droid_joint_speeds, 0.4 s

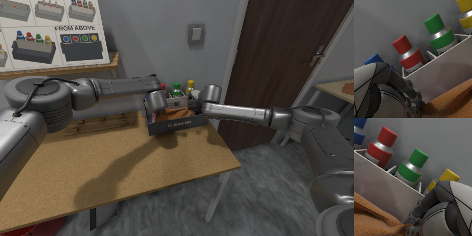R joints 57 60 -65 97 29 -49 72, 791 -283 76, 28 7 -96, 96 -1 28, 0, tips 18 48 132, 23 63 137, 7 61 135, -12 53 131. L joints 95 18 -92 61 -131 55 -93, 793 -100 78, 29 -6 -96, -96 -3 -29, 0, tips 19 -52 131, 30 -59 136, 7 -59 136, -11 -52 132. Torso joints 602. Base. Head -15 38. Camera 140 -24 543, 76 -20 -62, -26 -97 0

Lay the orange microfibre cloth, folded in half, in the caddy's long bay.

[-0.05, -0.09, -0.01, -0.16, -0.17, 0.14, 0.06, 1.00, 0.000, 0.000, 0.000, 0.000, 0.000, 0.000, 0.000, 0.000, 0.000, 0.000, 0.000, 0.000, -0.06, -0.08, -0.04, -0.12, -0.14, -0.06, 0.08, 1.00, 0.000, 0.000, 0.000, 0.000, 0.000, 0.000, 0.000, 0.000, 0.000, 0.000, 0.000, 0.000, 0.009, 0.000, 0.000, 0.000, 0.00, 0.00]
